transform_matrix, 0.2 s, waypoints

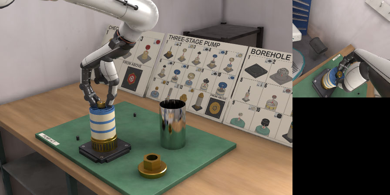R 567 129 189, 0 0 -100, -29 96 0, 30, tips 21 41 176, 34 92 178, 9 92 178, -14 57 94, -30 55 84. Base. Camera -61 -712 594, 65 67 -36, 71 -71 -4
matrix: -0.956 -0.294 -0.002 0.567 -0.294 0.956 0.000 0.129 0.002 0.001 -1.000 0.189; gripper: 0.030; thumb: 0.021 0.041 0.176; index: 0.034 0.092 0.178; middle: 0.009 0.092 0.178; ring: -0.014 0.057 0.094; little: -0.030 0.055 0.084
base: 0.000 0.000 0.000

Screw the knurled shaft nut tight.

matrix: -0.957 -0.289 -0.011 0.566 -0.289 0.957 -0.002 0.129 0.011 0.002 -1.000 0.189; gripper: 0.029; thumb: 0.021 0.042 0.176; index: 0.034 0.090 0.178; middle: 0.009 0.091 0.178; ring: -0.014 0.057 0.093; little: -0.030 0.056 0.084
